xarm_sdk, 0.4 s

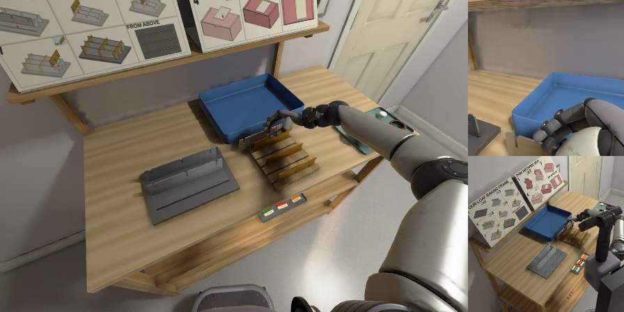R 575 -151 113, -28 71 -64, 92 40 5, 18, tips 13 24 104, 17 55 105, 3 55 105, -11 55 102. Base. Head -4 53. Camera 125 -8 588, 60 -4 -80, -7 -100 0
arm.set_servo_cartesian([575.3, -151.0, 113.2, 176.0, -50.0, 116.6])
arm.set_gripper_position(190)
arm.move_thumb(12.6, 24.0, 104.3)
arm.move_index(17.4, 54.6, 105.4)
arm.move_middle(3.0, 54.6, 104.9)
arm.move_ring(-11.0, 54.6, 101.7)
base.move(0.0, 0.0, 0.0)
head.move(-3.8, 52.7)

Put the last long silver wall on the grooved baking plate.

arm.set_servo_cartesian([625.4, -148.9, 100.1, 177.4, -50.0, 115.5])
arm.move_thumb(12.8, 24.3, 104.3)
arm.move_index(17.4, 53.8, 105.3)
arm.move_middle(3.1, 53.9, 104.7)
arm.move_ring(-11.0, 53.8, 101.7)
base.move(0.1, 0.0, 0.0)
